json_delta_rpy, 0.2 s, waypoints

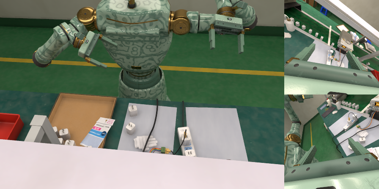R 440 -60 1061, 9 89 -44, 92 -24 -30, 105. L 489 410 1166, 89 3 -45, 16 -95 25, 103. Camera 1291 221 1776, -66 -12 -74, -12 99 -4

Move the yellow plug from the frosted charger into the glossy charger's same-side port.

{"right": {"position": {"x": 36.9, "y": 38.7, "z": -9.6}, "rotation": {"roll": 0.1, "pitch": -3.0, "yaw": 1.0}, "grip": 0.89}, "left": {"position": {"x": 24.3, "y": -21.0, "z": -16.4}, "rotation": {"roll": 1.2, "pitch": 6.6, "yaw": -0.4}, "grip": 0.85}}
